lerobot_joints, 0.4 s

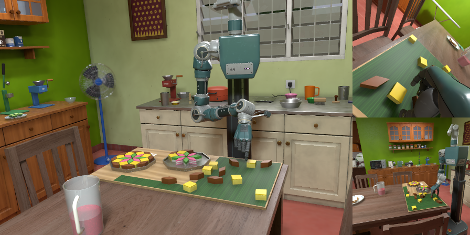R joints -3 8 -51 114 -27 -84 52, 349 61 815, -1 0 -100, 100 -5 -1, 37, tips 15 11 125, 15 83 125, 7 43 74, -10 41 66, -22 39 59. Torso joints 780. Base. Camera 1658 109 1302, -94 -27 -22, -26 96 -6
{"j1.pos": -3.2, "j2.pos": 7.7, "j3.pos": -51.3, "j4.pos": 114.2, "j5.pos": -27.0, "j6.pos": -84.2, "j7.pos": 52.4, "grip.pos": 39, "thumb_x.pos": 14.7, "thumb_y.pos": 10.6, "thumb_z.pos": 124.7, "index_x.pos": 14.6, "index_y.pos": 82.6, "index_z.pos": 125.1, "middle_x.pos": 6.5, "middle_y.pos": 43.3, "middle_z.pos": 74.2, "ring_x.pos": -9.9, "ring_y.pos": 40.7, "ring_z.pos": 65.9, "little_x.pos": -21.7, "little_y.pos": 39.4, "little_z.pos": 59.3, "t1.pos": 780.2, "forward.pos": 0.0, "left.pos": 0.0, "turn_left.pos": 0.0}

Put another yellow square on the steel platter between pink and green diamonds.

{"j1.pos": -2.8, "j2.pos": 3.0, "j3.pos": -52.3, "j4.pos": 109.0, "j5.pos": -32.2, "j6.pos": -85.1, "j7.pos": 57.2, "grip.pos": 39, "thumb_x.pos": 14.7, "thumb_y.pos": 10.7, "thumb_z.pos": 124.7, "index_x.pos": 14.7, "index_y.pos": 82.7, "index_z.pos": 125.1, "middle_x.pos": 6.6, "middle_y.pos": 43.3, "middle_z.pos": 74.3, "ring_x.pos": -9.9, "ring_y.pos": 40.8, "ring_z.pos": 65.6, "little_x.pos": -21.5, "little_y.pos": 39.5, "little_z.pos": 59.3, "t1.pos": 780.7, "forward.pos": -0.1, "left.pos": 0.1, "turn_left.pos": 0.0}
